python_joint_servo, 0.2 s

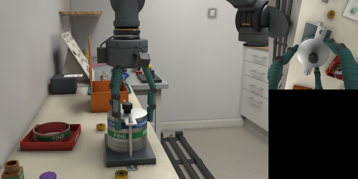R joints 42 -63 49 77 -17 63 34, 597 60 86, 1 1 -100, 49 87 1, 98. Torso joints 750. Camera 663 745 325, -12 -97 -23, -99 12 -1
arm.servo_j([0.727, -1.096, 0.852, 1.348, -0.289, 1.093, 0.586])
arm.gripper.move(0.098)
torso.move(0.750)

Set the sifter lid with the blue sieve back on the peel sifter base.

arm.servo_j([0.727, -1.097, 0.855, 1.348, -0.288, 1.090, 0.587])
arm.gripper.move(0.112)
